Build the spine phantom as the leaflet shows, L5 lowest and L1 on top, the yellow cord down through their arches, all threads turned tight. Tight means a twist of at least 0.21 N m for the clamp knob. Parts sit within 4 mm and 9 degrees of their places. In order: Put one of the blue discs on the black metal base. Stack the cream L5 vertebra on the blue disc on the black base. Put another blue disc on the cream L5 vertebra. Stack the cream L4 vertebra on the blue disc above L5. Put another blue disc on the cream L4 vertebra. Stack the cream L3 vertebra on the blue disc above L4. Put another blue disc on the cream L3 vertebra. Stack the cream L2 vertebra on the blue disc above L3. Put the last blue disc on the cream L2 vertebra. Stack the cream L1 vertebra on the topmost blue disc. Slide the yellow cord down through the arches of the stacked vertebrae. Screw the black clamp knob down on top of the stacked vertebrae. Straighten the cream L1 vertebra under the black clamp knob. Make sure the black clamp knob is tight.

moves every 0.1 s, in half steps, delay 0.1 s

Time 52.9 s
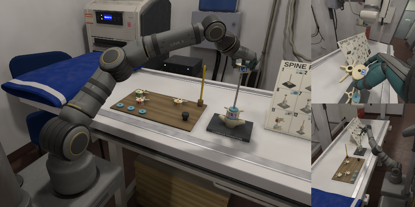C528 R584561436525580555591500459028t513511604i512567605m506537553e475553414

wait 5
R497498501
hold
hold
R501500498
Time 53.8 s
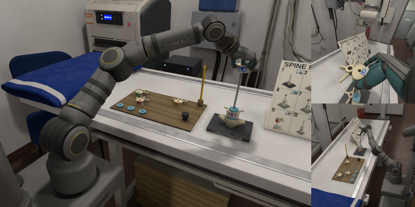C528 R584561436525580555591500459028t513511604i512567605m506537553e474553414

Rt500517497m500501500
R501502498
R498506499504502500500
R498510499
R498514499
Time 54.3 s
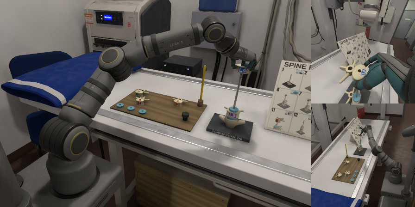C528 R584562436525579556591501459029t512511604i512567605m506538553e474553414

R500518500
R500522500
R500534500
R500554500
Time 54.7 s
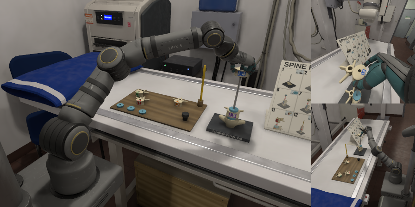C528 R584566435525579557591501459029t512511604i512567605m506538553e472553415

R500576500e484516521
R500594500e485520524
R500604500e488520523
R500604500e493518519
